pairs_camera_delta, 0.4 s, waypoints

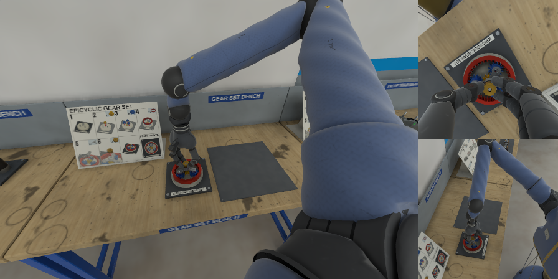R -102 105 690, 0 80 60, -89 -27 36, 14, tips 0 -19 176, 15 15 177, -15 20 177. Head -33 37. Camera 588, 0 -80 -60

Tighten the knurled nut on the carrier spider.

position x=+0 y=+0 z=+0 rotation rx=-0.2 ry=-2.4 rz=-1.8 grip=+4 thumb thumb_x=+0 thumb_y=-3 thumb_z=+1 index index_x=+0 index_y=+3 index_z=+0 middle middle_x=+0 middle_y=+3 middle_z=+0
